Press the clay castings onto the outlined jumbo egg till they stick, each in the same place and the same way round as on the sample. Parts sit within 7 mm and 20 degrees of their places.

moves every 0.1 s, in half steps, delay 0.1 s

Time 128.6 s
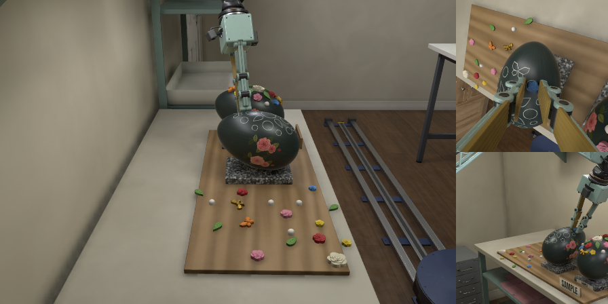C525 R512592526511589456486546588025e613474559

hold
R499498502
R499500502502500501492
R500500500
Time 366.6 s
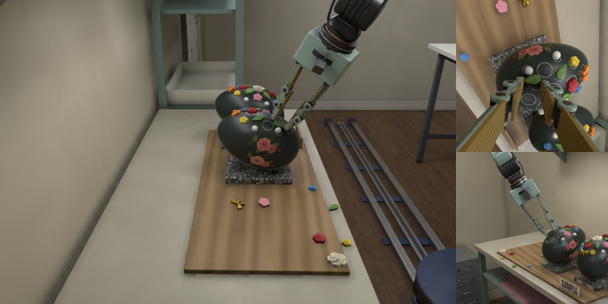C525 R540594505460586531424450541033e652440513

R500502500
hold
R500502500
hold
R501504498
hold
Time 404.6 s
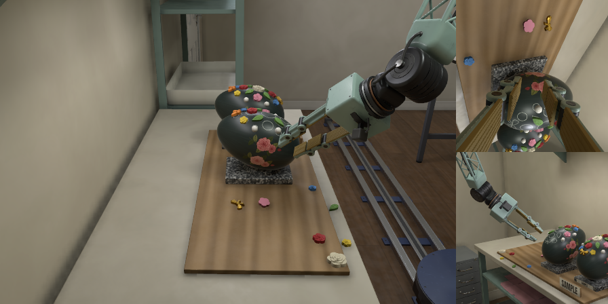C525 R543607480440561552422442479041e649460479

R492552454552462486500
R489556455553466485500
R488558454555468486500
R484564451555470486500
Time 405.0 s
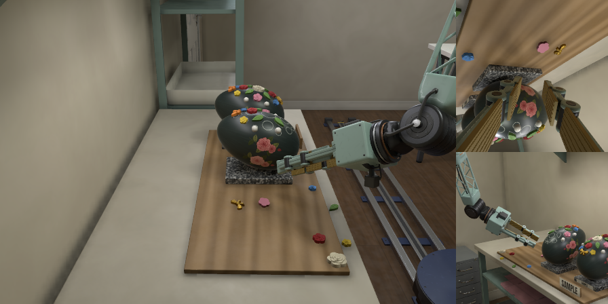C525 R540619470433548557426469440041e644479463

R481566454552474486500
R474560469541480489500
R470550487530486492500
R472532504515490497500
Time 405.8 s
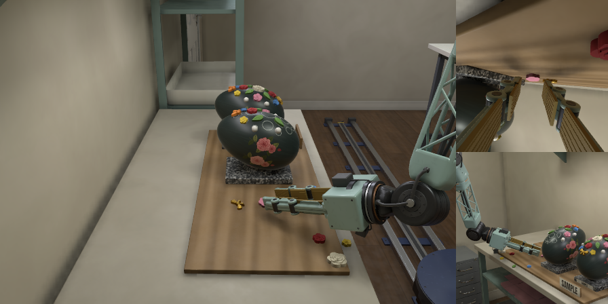C525 R532634464428534560436500423041e636503453

hold
R493498505494502494496
R485496510488504488500
R482496515487506486500
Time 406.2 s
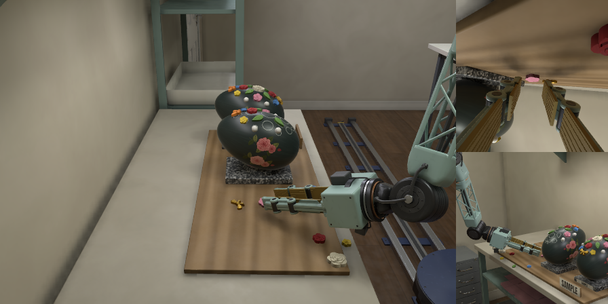C525 R531633465430539560435500424040e636500455

R483500513487506486500
R485502510492502491500
R488504509
R488510512
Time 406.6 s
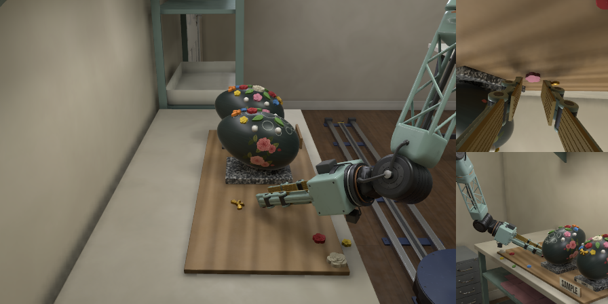C525 R527634468434547559433500426037e634496460

R487512514500500500500
R489506510
R493504505
hold
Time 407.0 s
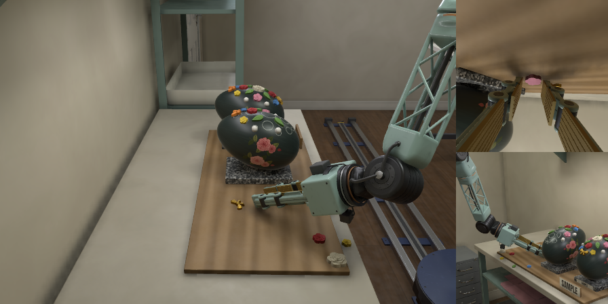C525 R525636470435547559433500426037e632498461

R500500500500500500487
hold
hold
hold
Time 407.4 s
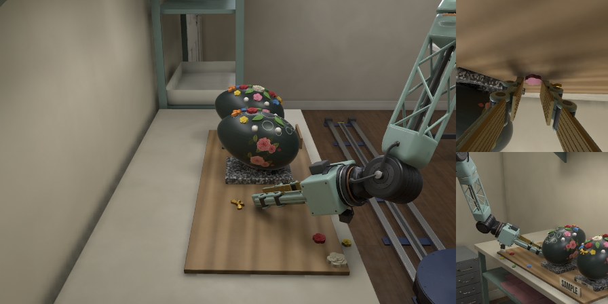C525 R525636470435547559433500426028e632498461

R500500500500500500494
hold
R501498498
R505484496
R511466490498500503500
R516450481486506513500
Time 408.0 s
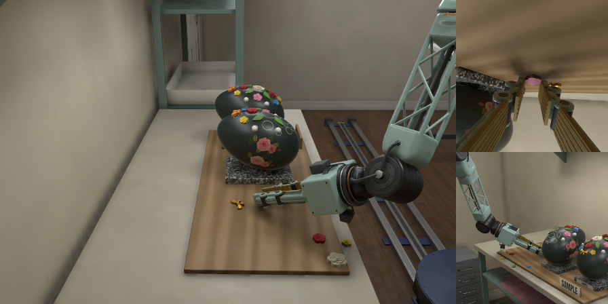C525 R526633469434547559433500426027e634495461

R519448472474514524500
R517458466465522533500
R515474462458524540500
R510486462456524544500
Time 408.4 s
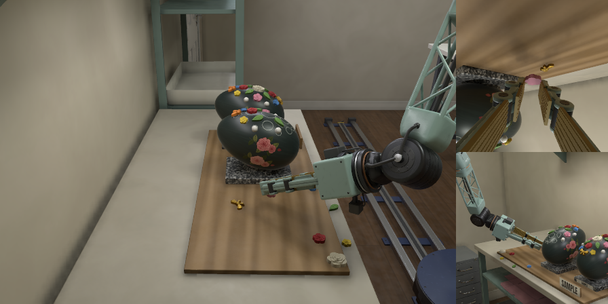C525 R530624463431546557428470437027e640488460

R512490463456522544500
R510492467454520543500
R510494467453520542500
R510496467451518541500
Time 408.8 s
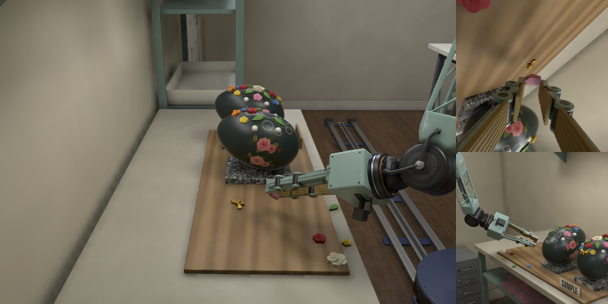C525 R532621455426541553437430466027e643489455

R509498468451518541500
R509498468449518540500
R508500466450518538500
R511500465449518540500
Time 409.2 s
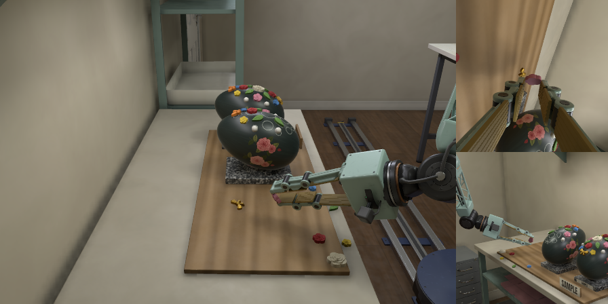C525 R534621448421537549460409505027e646490451

R510502462447516539500
R513504461447514539500
R515504458448514537500
R516506456453512533500
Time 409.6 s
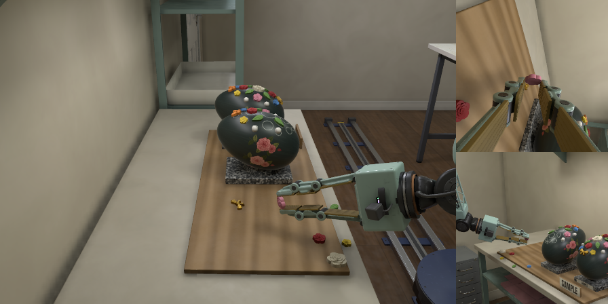C525 R537621440417532546490411544027e649494446

R515506458460510525500
R511504474478504515500
hold
hold
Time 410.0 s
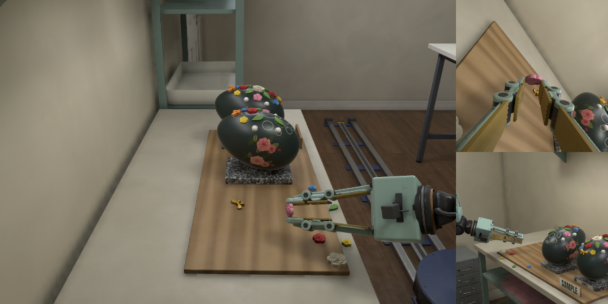C525 R539622433415529544507423564027e651497442

hold
B500499500
B500492500
B500479500
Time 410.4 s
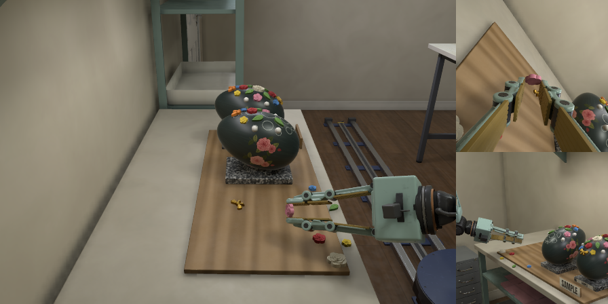C525 R539622433415529543506423564027e651496444

R501500503497500501500 B500464500
B501453500
R499498502 B501447501
B500446501
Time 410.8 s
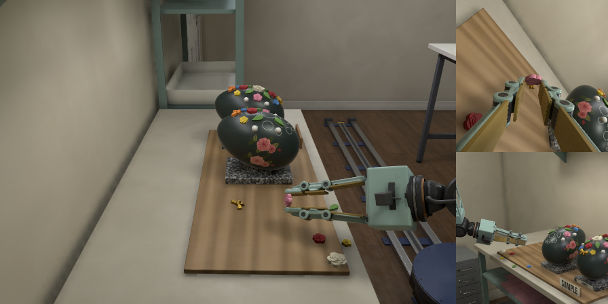C525 R540622449415529543507424565027e652496462

B500449501
B501457500
B501469500
B500485500
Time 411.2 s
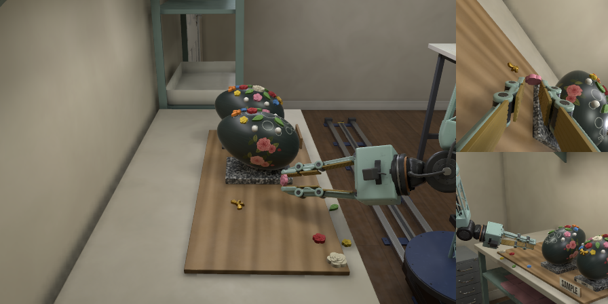C525 R540622470414530542506424565027e652496481

hold
hold
hold
hold
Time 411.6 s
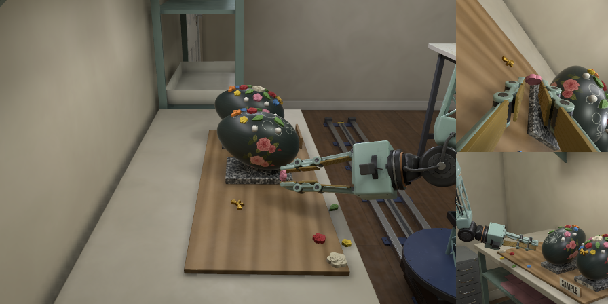C525 R541622472415529543506424565027e652496481

hold
R503506490485504510500
R507512481467508520500
R509516477459510527500
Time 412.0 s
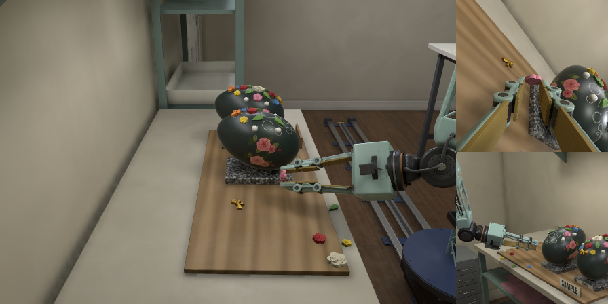C525 R541623470414529543511430570027e653498480

R507516481455508529500
R506516482452508530500
R506518485450508531500
R506520485451508529500
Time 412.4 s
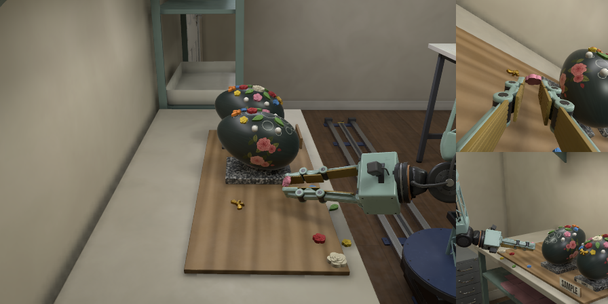C525 R542627466411524540529462588027e653504476

R505522487453506528500
R503532490465504521500
R501540494477502512500
R501536498490500506500
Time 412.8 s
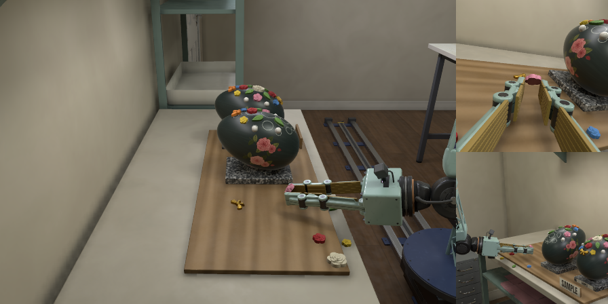C525 R543633464409519537537496593027e653512473

R500524500
R500512500
R500504500498500499513
hold
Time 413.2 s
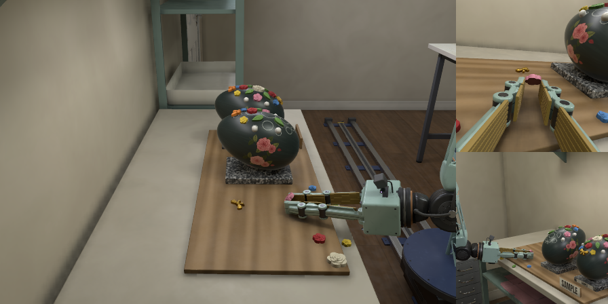C525 R543637464409518537537500593027e652515472

hold
hold
hold
hold
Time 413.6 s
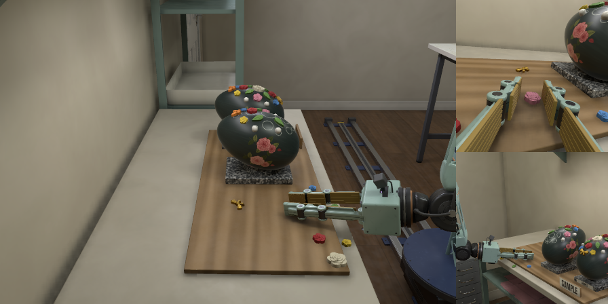C525 R543637464409519537537500593040e652514472

hold
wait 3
R512490495
R523478492499500497500
R524468491500500484500
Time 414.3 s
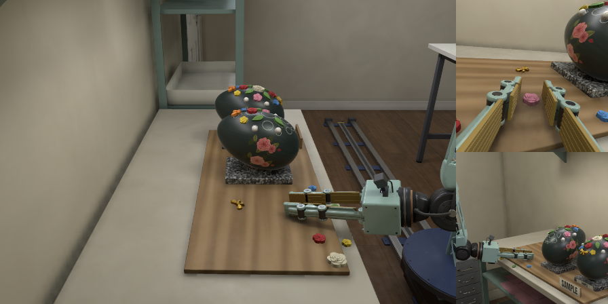C525 R545636463409519536537500593040e654512472

R517468494501498466500
R506472501501494450500
R497478505500492440500
R493484505499490442500
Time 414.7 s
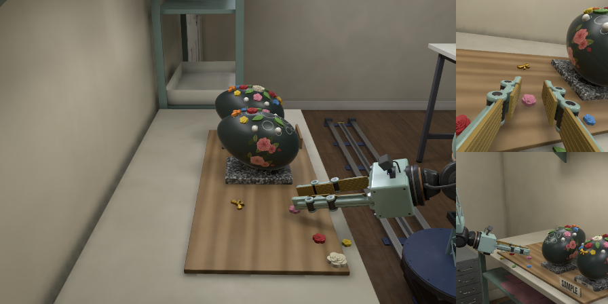C525 R548630462415541534533489594040e657490482

R494486503497488445500
R494488503496488451500
R491488504496488456500
R492490502494488459500
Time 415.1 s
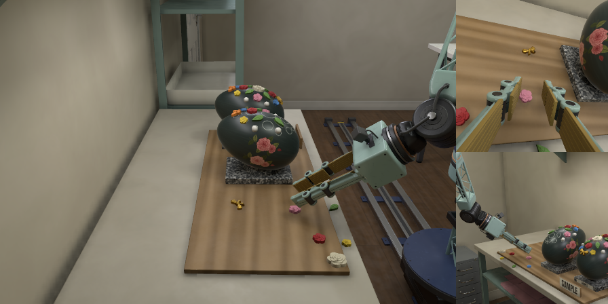C525 R547627463435571527517479596040e654476495

R492492502493488461500
R491492504493488464500
R491494504495488465500
R491494504492488465500
